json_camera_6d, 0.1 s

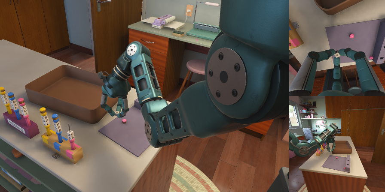R -103 61 790, -6 82 56, 96 -10 25, 13, tips 0 -15 152, 13 7 151, -14 8 152. Base. Camera 614, 6 -83 -56
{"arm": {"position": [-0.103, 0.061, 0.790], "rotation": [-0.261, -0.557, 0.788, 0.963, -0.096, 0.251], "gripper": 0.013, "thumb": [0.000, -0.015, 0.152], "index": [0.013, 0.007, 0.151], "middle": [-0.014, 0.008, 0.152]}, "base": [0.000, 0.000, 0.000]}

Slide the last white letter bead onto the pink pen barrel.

{"arm": {"position": [-0.134, 0.054, 0.748], "rotation": [-0.219, -0.561, 0.798, 0.974, -0.072, 0.216], "gripper": 0.000, "thumb": [0.000, -0.010, 0.150], "index": [0.008, 0.005, 0.149], "middle": [-0.008, 0.004, 0.149]}, "base": [0.000, 0.000, 0.000]}
